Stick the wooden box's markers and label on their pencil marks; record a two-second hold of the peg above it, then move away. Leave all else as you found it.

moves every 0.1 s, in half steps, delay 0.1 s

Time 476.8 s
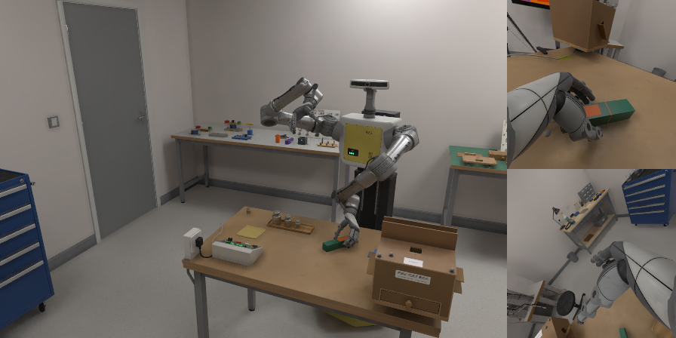C519 R566594671522546414403523488104t509490633i525612635m507613635r489613631e529602775 L611738660440574469454500589059t512487634i525411635m507411635r489410631e651639650

hold
Lt501497500i500503500m500504500r500503500
Lt501495500i500505500m500505500r500505500
Li500505500m500505500r500505500
Lt501496500i500505500m500505500r500505500
Lt501496500i500505500m500505500r500505500
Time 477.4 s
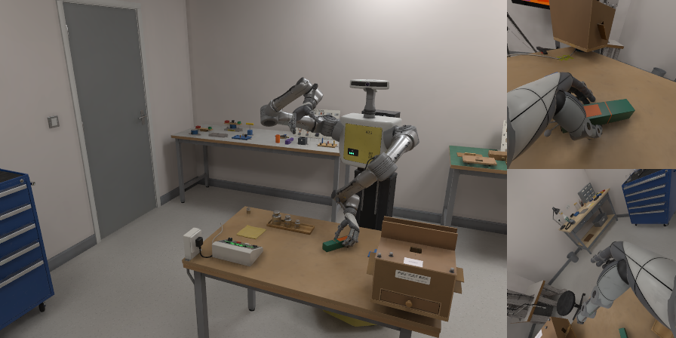C519 R566594671522546414403523488104t509490633i525612635m507613635r489613631e529602775 L611738660440574469454500589051t513483634i525416635m507416635r489415631e651639650

Li500505500m500505500r500505500
Lt501496500i500505500m500505500r500505500
Lt501496500i500505500m500505500r500505500
Lt501496500i500505500m500505500r500505500
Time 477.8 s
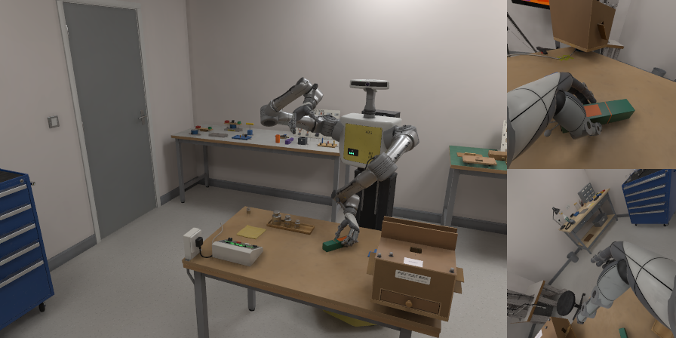C519 R566594671522546414403523488104t509490633i525612635m507613635r489613631e529602775 L611738660440574469454500589040t514478634i525422636m506422635r489421631e651639650

Lt501496500i500505500m500500499r500505500
Lt500499500i500506500m500499500r500505500
Lt500494499i500504499m500503499r500501500
Lt501482496i499509497m500507499r500503499
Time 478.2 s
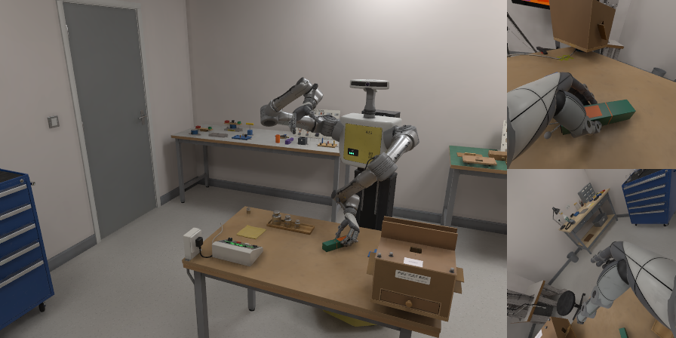C519 R566594671522546414403523488104t509490633i525612635m507613635r489613631e529602775 L611738660440574469454500589034t514476634i525427636m506424635r489427632e651639650

Lt503470491i498514495m500510497r500505499
L502492501t503469490i498516495
L503484499t503468490i499517495m500509497r500505499
L503466499t503469490i499517495r500505498
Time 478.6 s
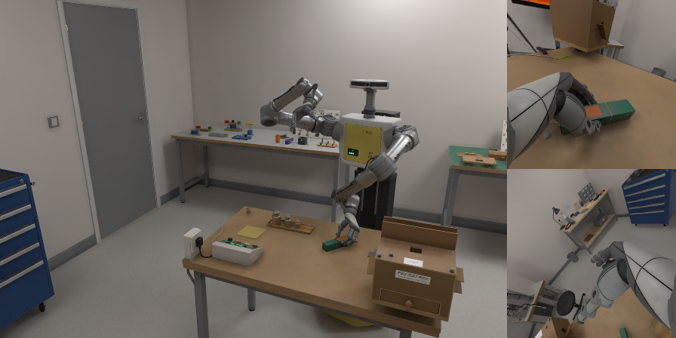C519 R566594671522546414403523488104t509490633i525612635m507613635r489613631e529602775 L611738660440574469454500589030t515474634i524428635m507427635r489427632e650639650

L502446501t503469490
L502448501t503469489m499509497
L502474501t503469489r500504499
L502494501t503469490
